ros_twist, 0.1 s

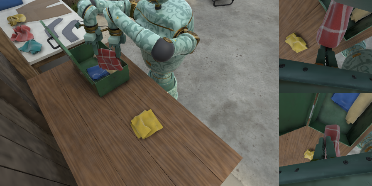R 504 -41 304, 9 8 -99, -74 -66 -12, 6. L 421 53 303, 8 9 -99, -75 -66 -12, 4. Base. Camera 731 662 863, -35 -48 -81, -79 61 -2

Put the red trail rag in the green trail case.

right_twist: {linear: {x: -0.029, y: -0.163, z: -0.001}, angular: {x: 0.06, y: -0.05, z: -0.56}}
right_gripper: {position: 0.007}
left_twist: {linear: {x: 0.029, y: -0.119, z: 0.002}, angular: {x: 0.00, y: -0.02, z: -0.56}}
left_gripper: {position: 0.000}
cmd_vel: {linear: {x: 0.000, y: 0.000}, angular: {z: 0.00}}
